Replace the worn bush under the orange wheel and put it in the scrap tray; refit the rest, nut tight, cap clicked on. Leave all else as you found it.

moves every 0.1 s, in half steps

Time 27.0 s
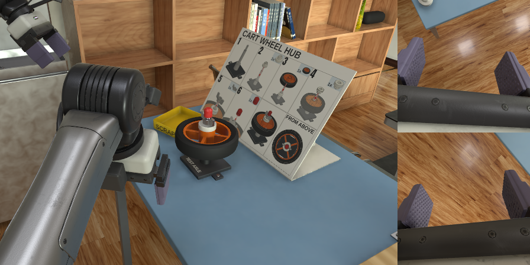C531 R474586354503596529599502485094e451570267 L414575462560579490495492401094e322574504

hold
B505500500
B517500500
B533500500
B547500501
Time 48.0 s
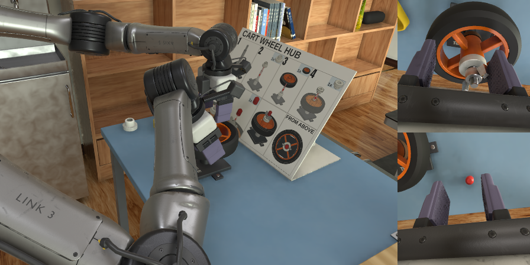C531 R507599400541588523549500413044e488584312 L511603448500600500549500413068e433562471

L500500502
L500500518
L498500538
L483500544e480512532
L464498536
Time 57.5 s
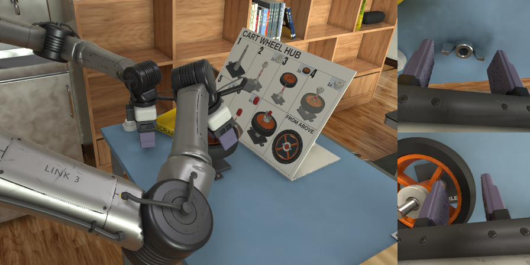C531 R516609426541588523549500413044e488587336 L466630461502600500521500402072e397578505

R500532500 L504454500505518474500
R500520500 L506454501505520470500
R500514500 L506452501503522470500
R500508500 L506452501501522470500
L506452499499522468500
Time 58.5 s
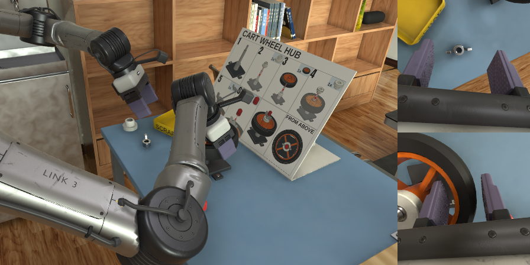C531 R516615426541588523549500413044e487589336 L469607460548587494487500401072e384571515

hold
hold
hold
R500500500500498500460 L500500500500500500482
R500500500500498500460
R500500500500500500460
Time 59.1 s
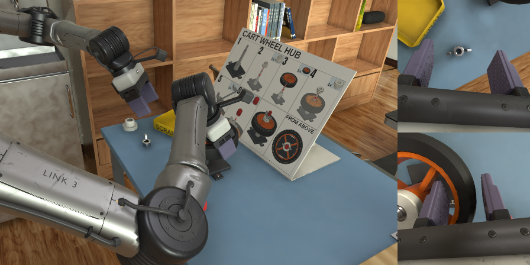C531 R517615426541588523549500413044e487589336 L469606460549587493486500401069e384571516

hold
hold
R500500500500500500465
hold
hold
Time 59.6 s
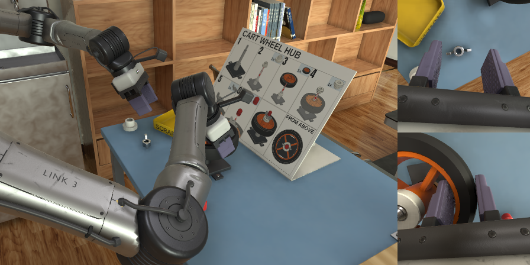C531 R516615426541588523549500413031e487589336 L469606460549587493486500401054e384571516

R500494500
R500486500
R500466500
R502444502
R502428502
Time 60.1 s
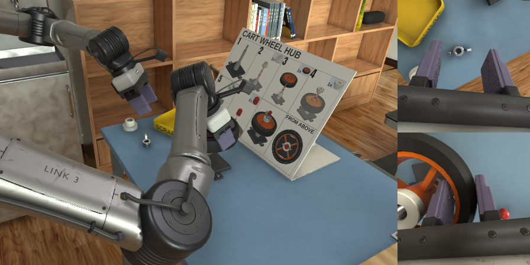C531 R516609426541589522549499413031e488586337 L469606460549587493486500401054e384571516

R502420500
R500418500 L504500496500500498500
R500420500 L513502491498500496500
R504422500 L528502483499500492500
R506426501e522452504 L545500471497500488500
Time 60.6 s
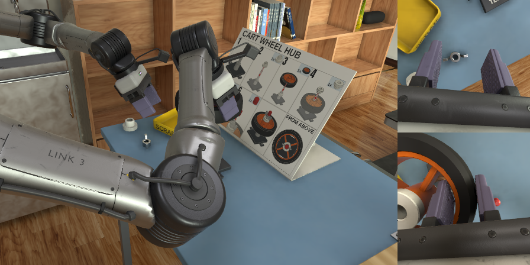C531 R516590426541588522549499413031e493578339 L472606459552585493486500401054e385572514

R527436495e525442493 L563502459498500484500e545516473
R558450484e520450484 L578504450496500479500e554520462
R585466475e512468479 L586506447497500475500
R600480471e510474481 L588512445497500474500
R606492469 L586518451497500475500
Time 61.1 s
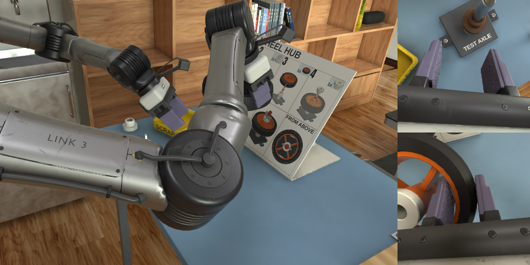C531 R535579421541589522549499413031e497567337 L493608445568573491486500401054e399578504

R610498470 L579522458496500477500
R604504471 L568524471498500482500
R591506474 L550528485499500488500
R571506480 L535530494
R548504487 L526528499
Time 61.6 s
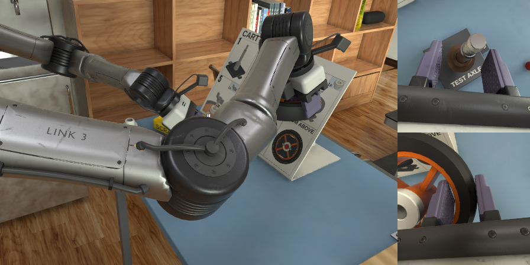C531 R558581414541589522549499413031e499562336 L507615440575565489486500401054e406585493

R525500495 L523522496500500498500
L516516498
R502496500 L508508499
hold
R500498500504502500500 L502500502
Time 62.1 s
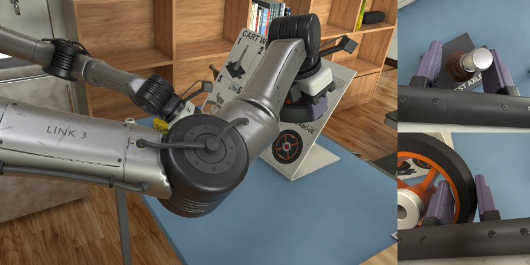C531 R560581414541588522549499413031e499562337 L510618439576564490486500401054e408587490

hold
hold
hold
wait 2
R502494502 L502498500
hold
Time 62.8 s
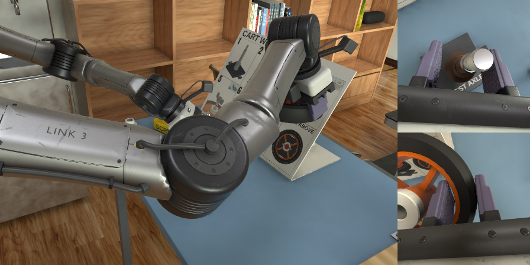C531 R560581414541588523548500412031e499562337 L510618439576564490486500401054e408587490

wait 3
L502500500500500500460
L502500500500500500460
L502500500500500500460
hold
hold
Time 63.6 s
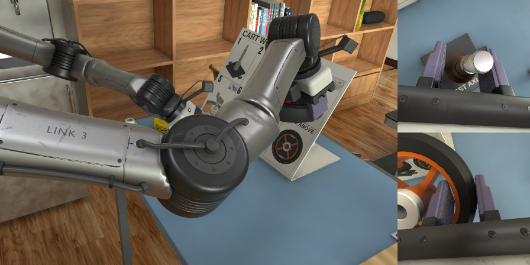C531 R560581414541588523548500413031e499562337 L510618439576564490486500401040e408587490

L500498500500500500460
L500498500500500500465
hold
L502500500
hold
L502494500
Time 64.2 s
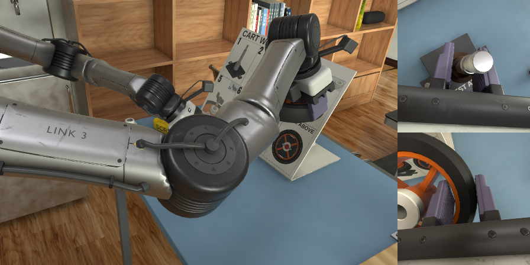C531 R560581414541588523548500413031e499562337 L510618439576564490486500401027e408587490

L500484500
L500466500e507478511
L502446500
L502428500
L500418500
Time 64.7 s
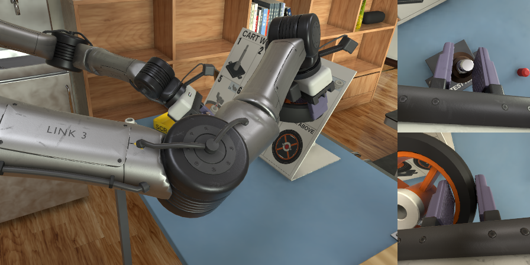C531 R560581414541588523548500413031e499562337 L510606439576564490486500401027e410581493

L502414500
L502414500
L497426508
L494448521500498500500e498466520
L487480543500496500500
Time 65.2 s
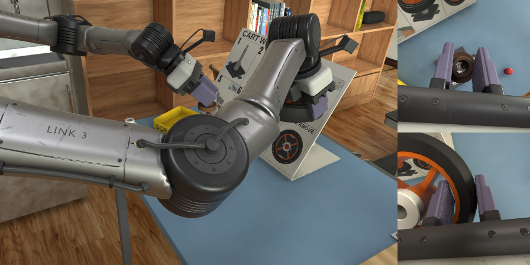C531 R560581414541588523548500413031e499562337 L509588442576564490487500401027e412572497

L481510566500494500500
L473536584500492500500
L470550593500492500500
L469558595500492500500
L469560595500490500500e434516535
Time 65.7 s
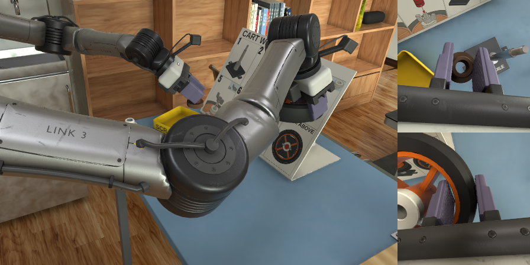C531 R560581414541588523548500413031e499562337 L502599464576564495494500400027e398575506

L470562593500490500500e436514531
L470564591500492500500e441514526
L473564586500492500500e445514520
L476556576500492500500
L482544558500494500500
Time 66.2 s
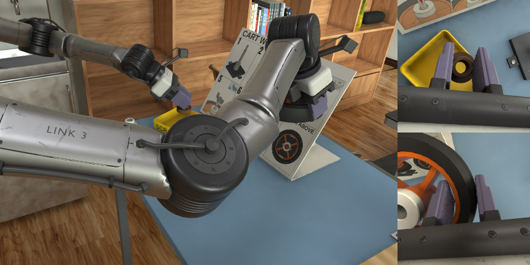C531 R560581414541588523548500413031e499562337 L494614486576564501501500400027e384578512

L487530541502496500500
L494516521
L499506508500498500500
hold
hold
hold
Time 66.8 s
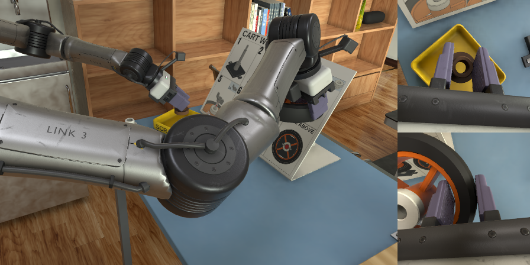C531 R560581414541588523548500413031e499562337 L493618490576565503503500400027e380579513

L500506500
L498516498
L496532496
L496540496
L496538496
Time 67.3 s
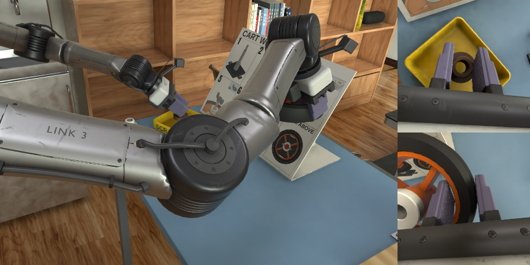C531 R560581414541588523548500413031e499562337 L492623489576565502503500400027e380582512

L496530498
L498518500
L500512500
L500506500
hold
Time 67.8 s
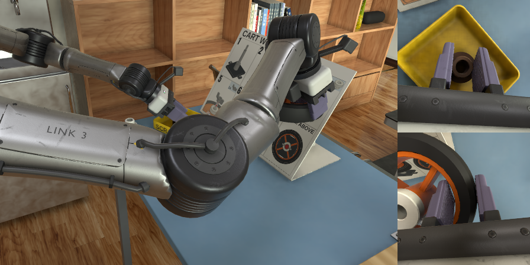C531 R560581414541588523548500413031e499562337 L492628489576564502503500400027e379585510

hold
L502500500
L502500500500500500527
hold
hold
hold
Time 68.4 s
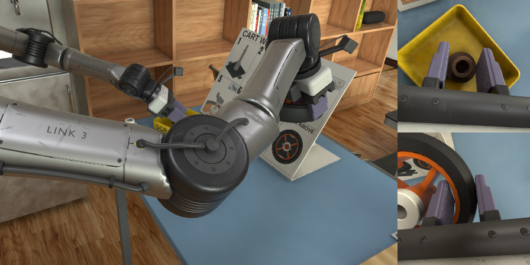C531 R560581414541588523548500413031e499562337 L492629489576564502503500400042e379585510

hold
hold
L502498500
L502488500
L500476500e501484510
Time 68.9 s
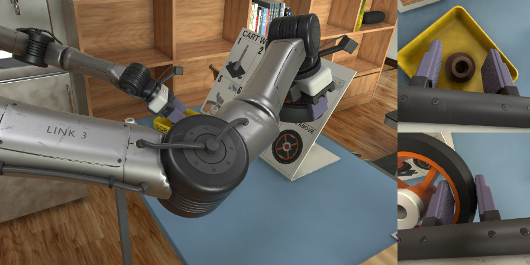C531 R560581414541588523548500413031e499562337 L492628488576565502503500400054e379585510

L500462502e500476514
L498452502
L484450498500502500500
L464460494500504500500
L432476493500506500500
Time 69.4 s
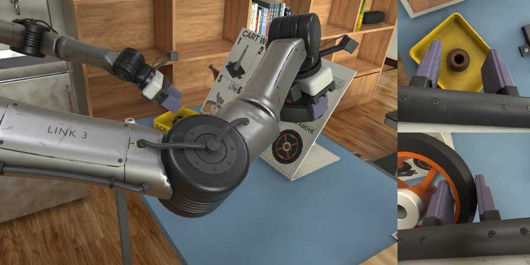C531 R560581414541588523548500413031e499562337 L486616488577564501501500400054e376579515

L409490490500506500500
L395504488500508500500e409486524
L395512487500508500500e407484520
L405516488500506500500e416484515
L421516489498506500500
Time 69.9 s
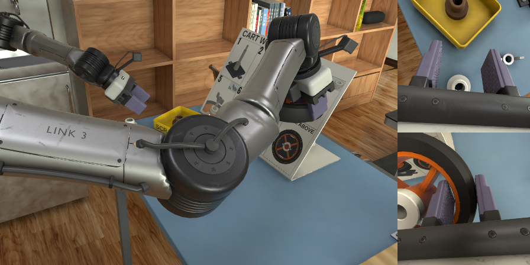C531 R560581414541588523548500413031e499562337 L461618485576564497496500400054e354576520

L444512494
L466508496500502500500
L486504498
L498502500500502500500
L502500500
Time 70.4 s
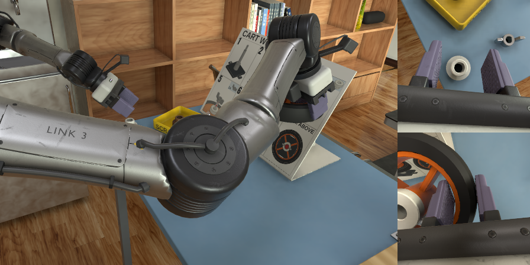C531 R560581414541588523548500413031e499562337 L454619484577564495494500400054e346575521

hold
hold
L500506500
L502516500
L502528500
L502536500
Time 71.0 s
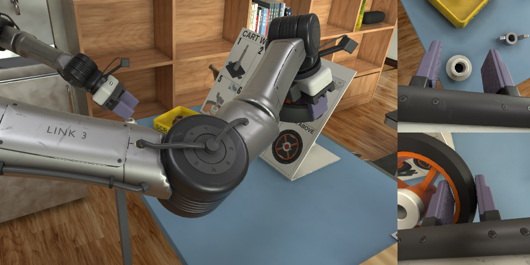C531 R560581414541588523548500413031e499562337 L454621484576564495494500400054e347576520

L500536500
L500528498
L502518500
L502512500
hold
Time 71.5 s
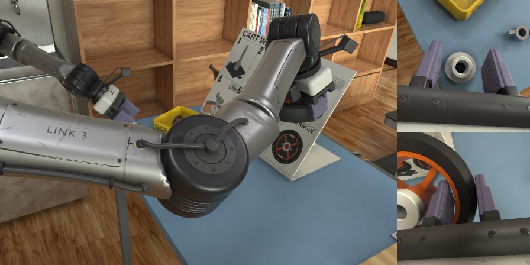C531 R560581414541588523548500413031e499562337 L454629484576564495494500400054e347580518

hold
hold
L502500500500500500460
L502500500500500500460
L502500500500500500460
L500500500500500500460
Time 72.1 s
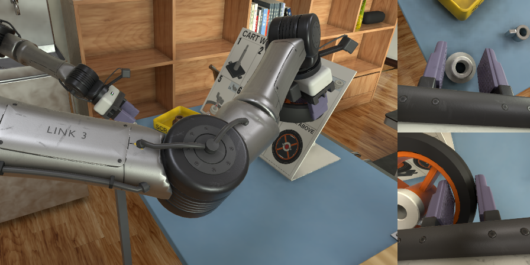C531 R560581414541588523548500413031e499562337 L454629484576564495494500400038e347580518

L500500500500500500460
L500500500500500500466
hold
hold
L502494500
L502484500
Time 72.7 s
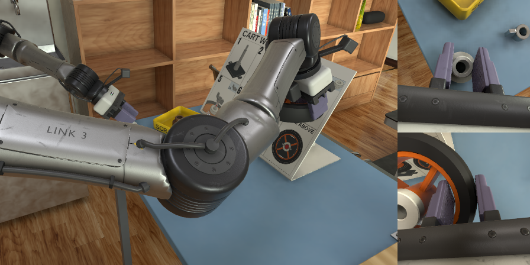C531 R560581414541588523548500413031e499562337 L454629484576564495494500400027e347580518

L506468497
L515452492e515480510
L530440479e533484508
L550432463500502500500e556492502
L564432449500504500500e575500496
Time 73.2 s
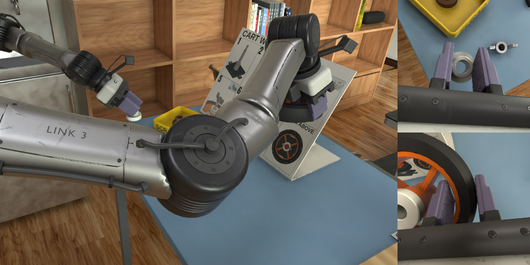C531 R560581414541588523548500413031e499562337 L458619481576564495494500400027e353577520

L571436443e587502491
L573442444500502500500
L575446442500504500500
L577448440
L577450440500502498500
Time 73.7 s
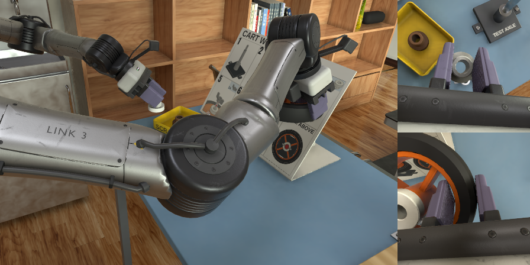C531 R560581414541588523548500413031e499562337 L476603466576565492490500400027e377577515

L577452440500502498500e596488464
R500496500504500502500 L577454440500504500500e595482462
L579456438e593482456
L579460436500502500500e590484449
L575466440500502498500e582482449
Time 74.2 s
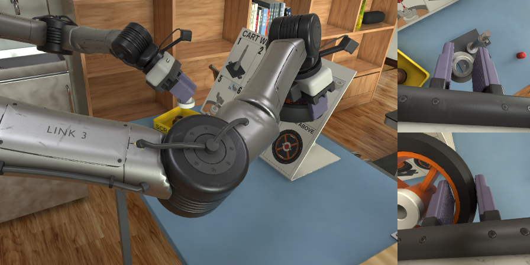C531 R560581414541588523548500412031e499562337 L499590449576565491488500401027e402574504

L566476447
R500496502 L551488461500502500500
L531500475
L515506488
hold
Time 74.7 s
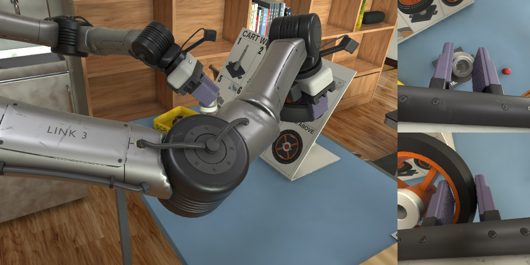C531 R560581414541588523548500412031e499562337 L510588439576564490486500401027e413572495

L502500500
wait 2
L500506502
L500514502
L500522502
L502526500
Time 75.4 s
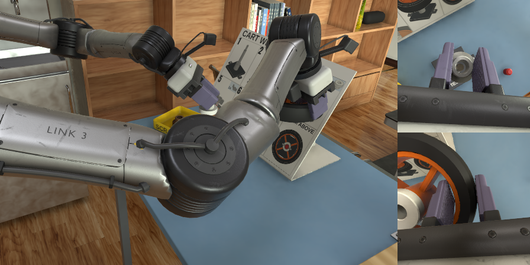C531 R560581414541588523548500413031e499562337 L510591439576564490486500401027e412574495

L502530500
L500530500
L500534500
L502538500
L502550500
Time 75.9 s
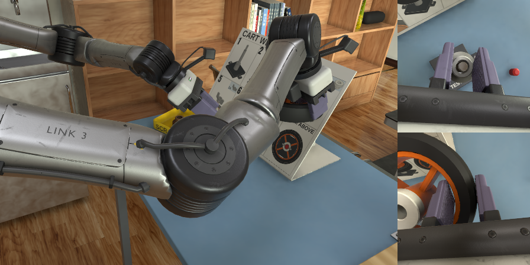C531 R560581414541588523548500413031e499562337 L510598440576564490487500401027e411578494

L500562502
L500564502e489526491
L500562500e491524491
L502548500
L500534500
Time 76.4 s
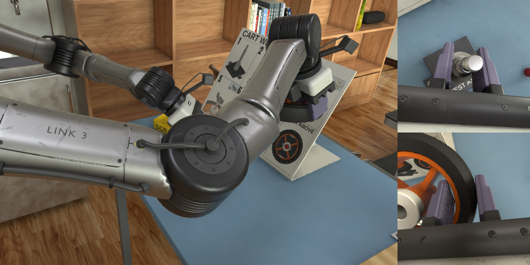C531 R560581414541588523548500412031e499562337 L510615439576564490486500401027e408585491

L500520502
L502516502
hold
hold
hold
L500500500500500500540
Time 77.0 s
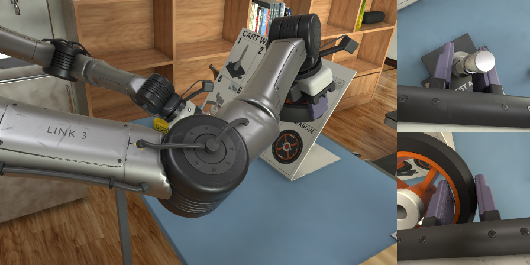C531 R560581414541588523548500413031e499562337 L510618439576564490486500401027e408587490

L500500500500500500540
L500500500500500500540
L502500500500500500540
L502500500500500500540
L502498500500500500536
hold
